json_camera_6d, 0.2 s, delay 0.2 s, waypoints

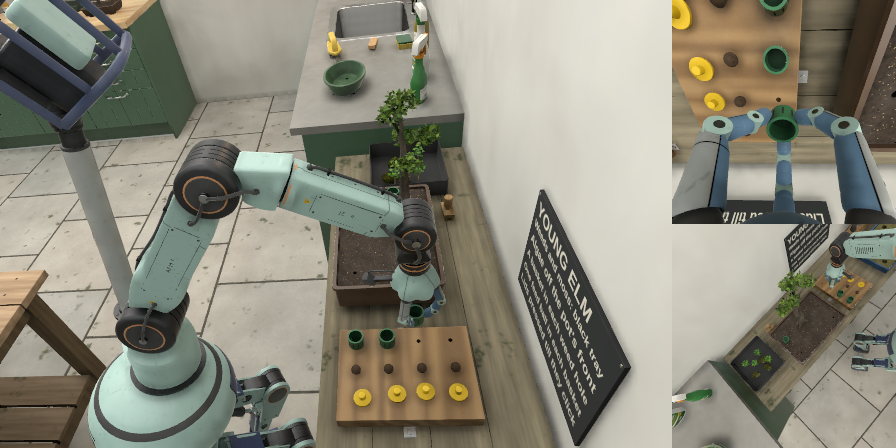R 169 188 928, 13 73 67, 54 -62 57, 30, tips 0 -24 146, 19 11 146, -20 12 146. Base. Camera 911, -12 -73 -68
{"arm": {"position": [0.169, 0.188, 0.928], "rotation": [-0.833, -0.282, 0.477, 0.538, -0.617, 0.574], "gripper": 0.030, "thumb": [0.000, -0.024, 0.146], "index": [0.019, 0.011, 0.146], "middle": [-0.020, 0.012, 0.146]}, "base": [0.000, 0.000, 0.000]}

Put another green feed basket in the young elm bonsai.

{"arm": {"position": [0.115, 0.117, 0.972], "rotation": [-0.838, -0.281, 0.468, 0.530, -0.624, 0.574], "gripper": 0.016, "thumb": [0.000, -0.014, 0.142], "index": [0.008, 0.005, 0.141], "middle": [-0.009, 0.005, 0.141]}, "base": [0.000, 0.000, -0.001]}
